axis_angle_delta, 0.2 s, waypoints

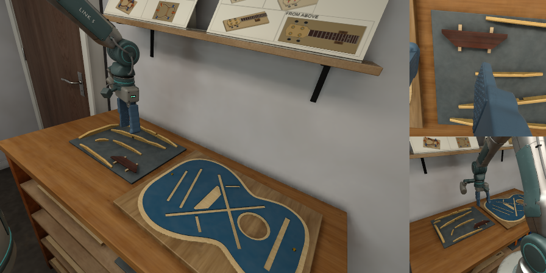R 541 -112 188, 0 1 -100, 25 97 1, 62. Base. Camera 73 -671 548, 79 39 -47, 51 -85 14

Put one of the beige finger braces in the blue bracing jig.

position: 0.6 1.7 -1.0; rotation: 0.04 -0.05 -1.00 9.5
base: 0.0 0.0 0.0
